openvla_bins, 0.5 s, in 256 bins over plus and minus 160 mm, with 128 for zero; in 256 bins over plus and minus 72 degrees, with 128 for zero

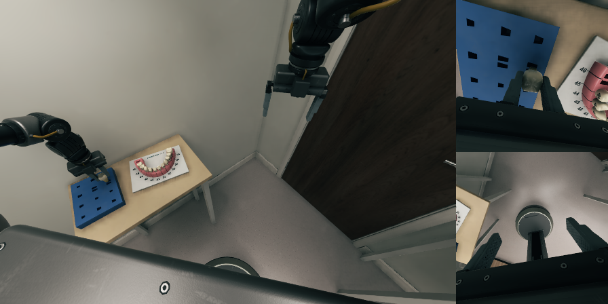R 166 -108 452, 0 64 77, 98 14 -11, 110. L -559 107 714, 0 65 76, 80 -45 39, 30. Base. Camera 701, 0 -64 -77

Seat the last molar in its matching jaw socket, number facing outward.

128 128 128 128 128 128 255 178 75 137 128 128 128 62 128 128 128
